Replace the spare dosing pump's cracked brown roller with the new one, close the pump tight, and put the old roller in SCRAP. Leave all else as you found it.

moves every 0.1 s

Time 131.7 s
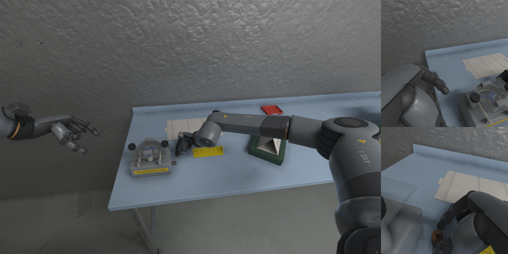C539 R481632373453588490491507599009t517529624i525564625m506544575r487540566e583561316 L414586341557582500512491401039t517491624i527417625m506456575r487460567e368568234 E486539

R496506498t500501500i500498500
R499502500t501505499i500495499m500500499
Rt501510497i499490497m500500497r500500497
Rt501514496i499487495
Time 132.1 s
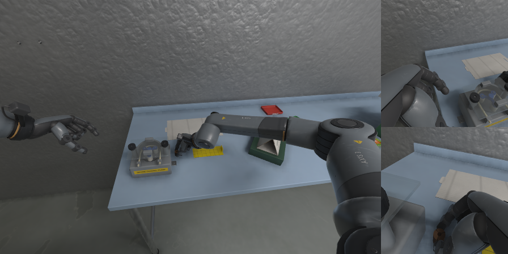C539 R481633373453588490491507599005t517531623i525562625m506544574r487540566e582562316 L414586341557582500512491401039t517491624i527417625m506456575r487460567e368568234 E486539

Ri499488496m500500497r500500497
Rm500500497r500500497
R500499499m500500497r500500497
R500491500t503512497m500500497
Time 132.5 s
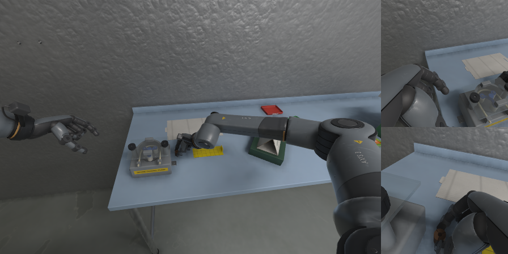C539 R481633372453588490491507599004t515532623i525561624m506544570r487540562e582562316 L414586341557582500512491401039t517491624i527417625m506456575r487460567e368568234 E486539

R501480501m500500497r500500497
R504466502500501500500
R507456504500502500500m500500497r500501497e510476496
R515455509500503500500
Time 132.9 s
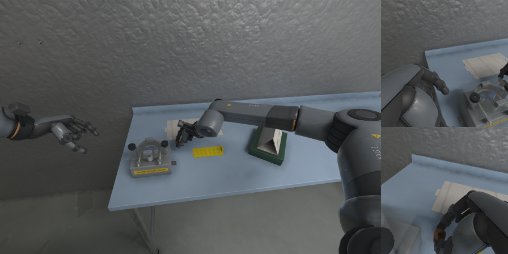C539 R482619374453588491493507600004t516532623i525561625m506544567r487541559e585555315 L414586341557582500512491401039t517491624i527417625m506456575r487460567e368568234 E486539

R524460514500505500500t503510497i499490496m500500497
R533468518500507500500r500501499
R538475522500508500500i499491497m500501498
R541481523500509500500t503511497i499490497r500501499
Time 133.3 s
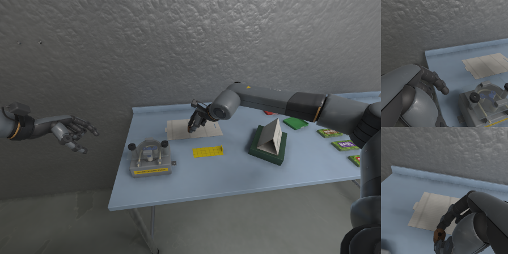C539 R498604383452588496505507600004t516532623i525561624m506544564r487542557e591548310 L414586341557582500512491401039t517491624i527417625m506456575r487460567e367568234 E486539

R541483524500509500500t503512496i499489496
R541484524500509500500i499488496
R542483524500510500500
R542483524500510500500
